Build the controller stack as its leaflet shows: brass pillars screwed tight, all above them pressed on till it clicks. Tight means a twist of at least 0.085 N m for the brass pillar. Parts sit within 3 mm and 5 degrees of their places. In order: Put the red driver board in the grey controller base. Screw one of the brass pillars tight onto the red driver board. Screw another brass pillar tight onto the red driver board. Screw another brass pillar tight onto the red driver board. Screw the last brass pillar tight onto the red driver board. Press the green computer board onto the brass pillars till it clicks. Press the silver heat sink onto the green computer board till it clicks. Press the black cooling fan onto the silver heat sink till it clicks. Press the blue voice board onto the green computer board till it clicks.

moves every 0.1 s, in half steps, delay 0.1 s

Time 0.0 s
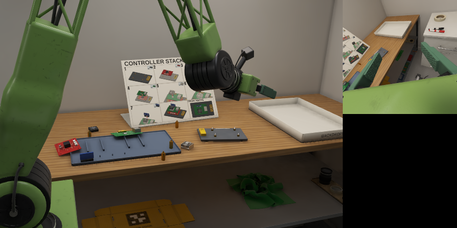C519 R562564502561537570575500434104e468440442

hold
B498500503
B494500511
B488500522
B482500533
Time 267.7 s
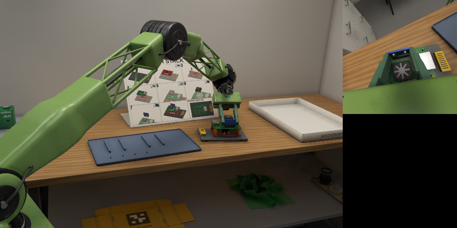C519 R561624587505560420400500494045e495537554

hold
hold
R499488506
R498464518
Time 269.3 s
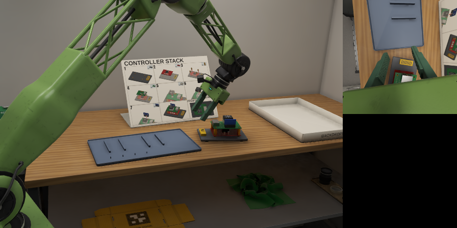C519 R525614582448585505462472588056e492489516

R443498478496584520500
R445500478492584519500
R446498476490584520500
R446498476488582520500
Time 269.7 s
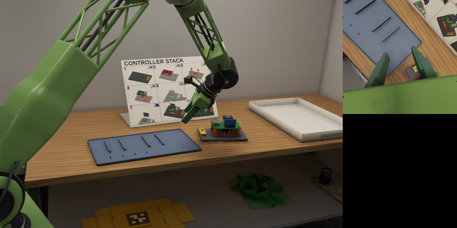C519 R513613578451579537526473593056e487477504

R448502477484582519500
R446504476481582521500
R448522483484570519500
R455552499487552514500
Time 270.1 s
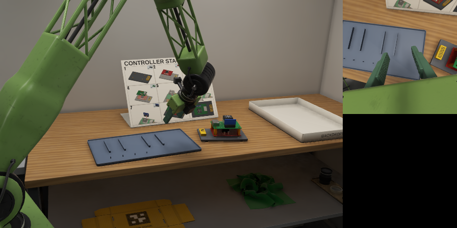C519 R501614572468578554580491560056e476466497

R469568512490532508500
R483562515495514503500
R494542511
R497518505
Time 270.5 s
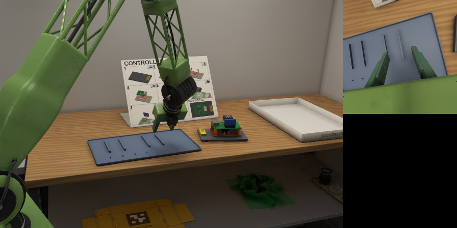C519 R494626574478580556593501536056e475470505

hold
R500498500
hold
hold
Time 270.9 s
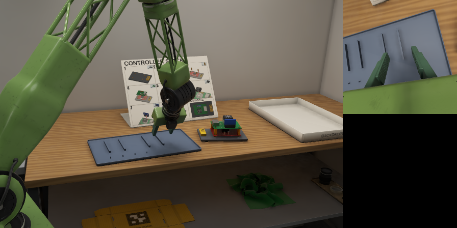C519 R493628574478580556593501536056e476471506

hold
R500500500500500500462
hold
hold
hold
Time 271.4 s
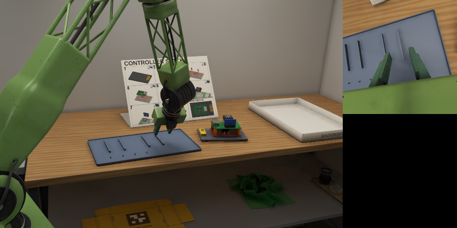C519 R493628574478580556593500536037e476471506

hold
hold
R499510504
R500526508
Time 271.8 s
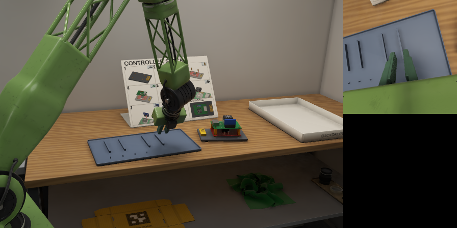C519 R493628574478580556593500536018e476471506

R499538512
R497540514
R498536512500498498500
R498530508
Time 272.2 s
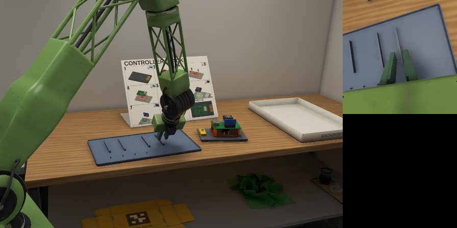C519 R493636577478580556593500536018e479476512

R497520505
hold
R500502500
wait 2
R500502500500500500482
hold
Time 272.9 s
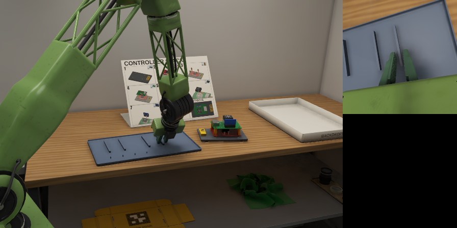C519 R492640578478580556593500537018e481480515

hold
hold
hold
hold
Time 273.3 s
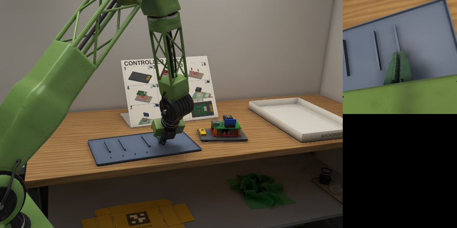C519 R492640578478580556593500537006e481480515

R492500498500502500500
R475500495500504500500
R460500494500504500500
R455500492500504500500
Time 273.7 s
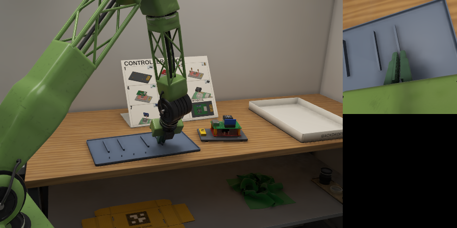C519 R490640577479580557594500535006e480479515

R455500490498506500500
R453500490
R455500490500504500500
R461500490500504500500
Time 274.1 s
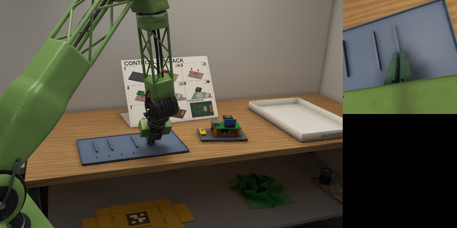C519 R480640576481580557595500532006e474477517

R471500494
hold
hold
R500500498
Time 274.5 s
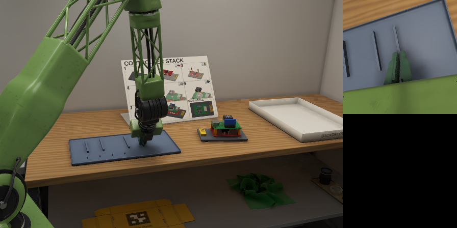C519 R474640574482580558595500530006e471476519

hold
R500500500500502500514
R500500500500502502510
hold
hold
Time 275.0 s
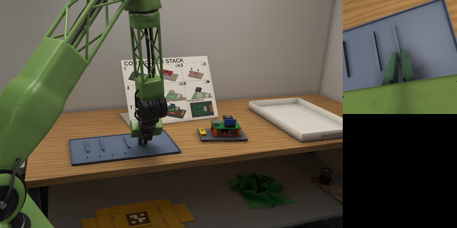C519 R474640574482580558596500529015e471476519

R501490496
R502470490
R504448482
R505436477
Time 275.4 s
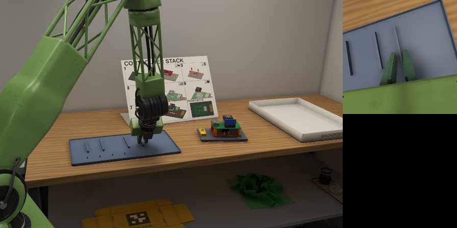C519 R474637573482580558596501529016e469474516

R505446478
R502474490
hold
hold
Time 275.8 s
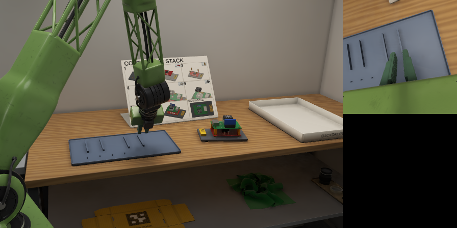C519 R475626569482580558596500529016e465465506

hold
R499476485500500500540
R498452471500500500540
R497428458500500498540
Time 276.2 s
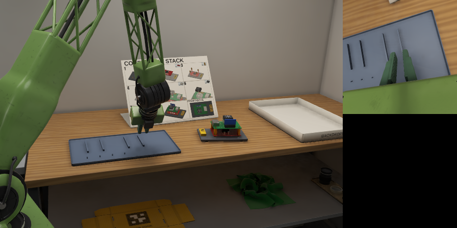C519 R475625568482580558596501529017e464464505

R497424456498500500533
R495430458
R498450469
R499476485500498500500
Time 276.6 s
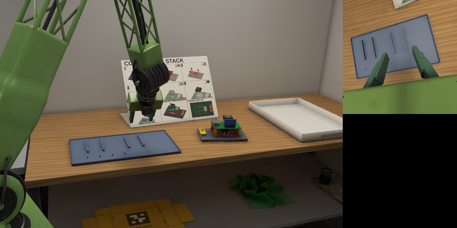C519 R474609559482580557596500529060e454452488

R499492496
hold
hold
hold
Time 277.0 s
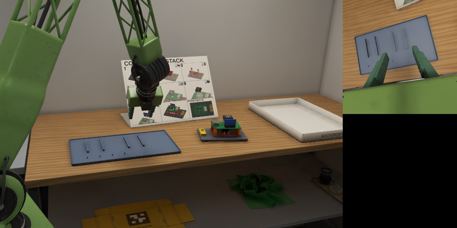C519 R474605557482580557595500530060e452450485

hold
hold
hold
hold
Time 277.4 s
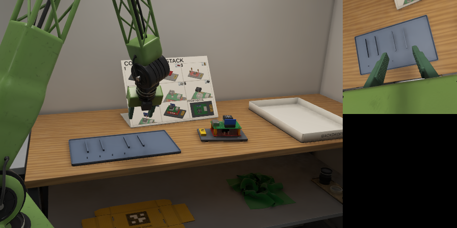C519 R474605557482580557595500530060e452450485

hold
hold
hold
hold
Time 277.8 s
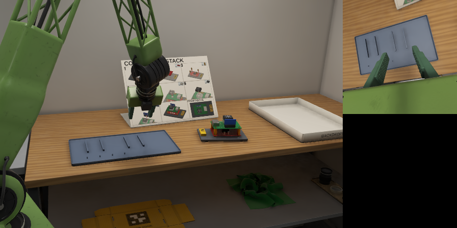C519 R474605557482580557595500530060e452450485

done
